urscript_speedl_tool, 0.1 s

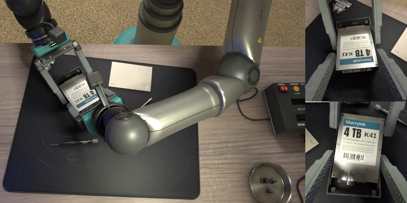R -93 610 268, 45 72 -53, -77 1 -64, 77. L -66 576 229, -39 75 54, 81 -1 59, 69. Camera 632, 14 92 37, 99 -16 0

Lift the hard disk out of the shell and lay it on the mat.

speedl(in_tool([0.000, 0.001, 0.000, 0.00, 0.00, 0.00]), a=5) # right
rq_move(39) # right
speedl(in_tool([-0.004, -0.003, 0.002, -0.02, -0.03, 0.05]), a=5) # left
rq_move(65) # left
